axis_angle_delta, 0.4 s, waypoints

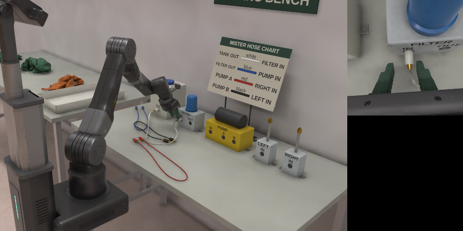R 714 207 74, 51 1 -86, 2 -100 0, 37. Base. Camera -521 -1098 774, 64 68 -36, 74 -67 3

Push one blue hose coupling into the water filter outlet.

position: -4.0 8.0 2.4; rotation: -0.05 0.06 1.00 7.2
base: 0.0 0.0 0.0
